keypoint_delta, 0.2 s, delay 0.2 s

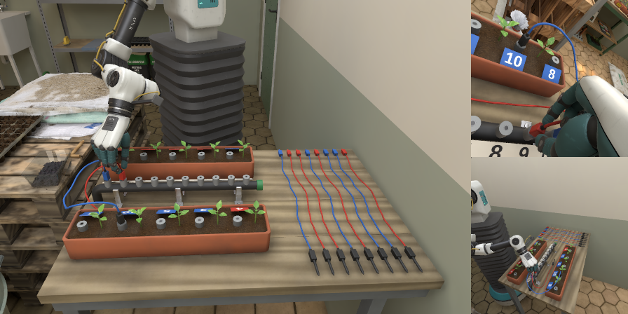R -301 475 692, 0 100 -2, -31 -2 -95, 5, tips 15 31 124, 17 57 124, 7 44 71, -10 40 62, -21 39 57. Base. Camera 586, 1 53 85, 100 -1 0

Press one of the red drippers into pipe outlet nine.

R502472500501501505498500493t500498501i498508502m499500504r500499504l500500503 B500500500
